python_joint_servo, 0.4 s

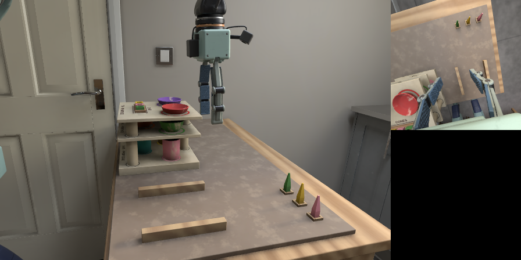R joints 17 36 19 62 -11 80 2, 628 -69 225, 5 0 -100, -4 -100 0, 81. Torso joints 328. Base. Camera 411 -634 366, 29 91 -30, 96 -30 2
arm.servo_j([0.295, 0.635, 0.325, 1.085, -0.191, 1.400, 0.031])
arm.gripper.move(0.081)
torso.move(0.328)
base.move(0.000, 0.000, 0.000)

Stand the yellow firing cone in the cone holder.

arm.servo_j([0.294, 0.634, 0.325, 1.086, -0.192, 1.399, 0.032])
base.move(-0.012, -0.048, 0.002)
